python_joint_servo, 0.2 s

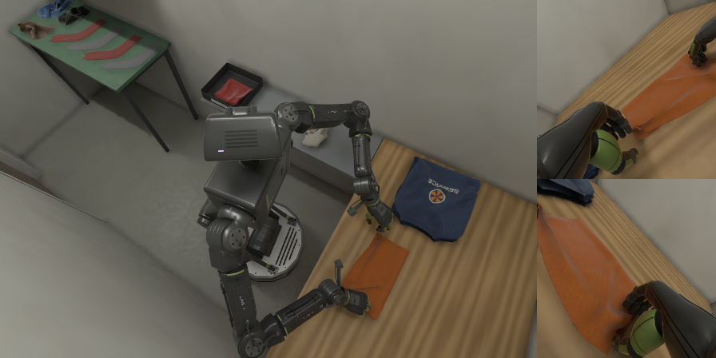R joints 42 48 -69 104 21 -54 57, 500 -191 18, 8 1 -100, 98 16 8, 47, tips 15 16 124, 21 78 125, 4 78 126, -13 78 122, -28 80 109. L joints 65 43 -87 113 31 -60 65, 488 97 97, 7 -5 -100, -95 31 -9, 25, tips 15 -27 124, 21 -67 125, 4 -67 125, -12 -67 122, -28 -68 109. Torso joints 445. Base. Camera 251 -325 1170, -21 38 -90, 92 39 -4
right.servo_j([0.726, 0.841, -1.203, 1.823, 0.370, -0.948, 0.999])
right.gripper.move(0.047)
right.move_thumb(0.015, 0.016, 0.124)
right.move_index(0.021, 0.078, 0.125)
right.move_middle(0.004, 0.078, 0.126)
right.move_ring(-0.013, 0.078, 0.122)
right.move_little(-0.028, 0.080, 0.109)
left.servo_j([1.130, 0.752, -1.514, 1.969, 0.541, -1.048, 1.126])
left.gripper.move(0.025)
left.move_thumb(0.015, -0.027, 0.124)
left.move_index(0.021, -0.067, 0.125)
left.move_middle(0.004, -0.067, 0.125)
left.move_ring(-0.012, -0.067, 0.122)
left.move_little(-0.028, -0.068, 0.109)
torso.move(0.445)
base.move(0.000, 0.000, 0.000)

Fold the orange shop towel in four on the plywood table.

right.servo_j([0.722, 0.839, -1.204, 1.818, 0.365, -0.944, 1.001])
right.gripper.move(0.051)
right.move_thumb(0.015, 0.012, 0.124)
right.move_index(0.021, 0.082, 0.125)
right.move_middle(0.004, 0.082, 0.126)
right.move_ring(-0.013, 0.082, 0.122)
right.move_little(-0.028, 0.084, 0.109)
left.servo_j([1.130, 0.751, -1.514, 1.967, 0.542, -1.048, 1.125])
left.gripper.move(0.024)
left.move_ring(-0.013, -0.067, 0.122)
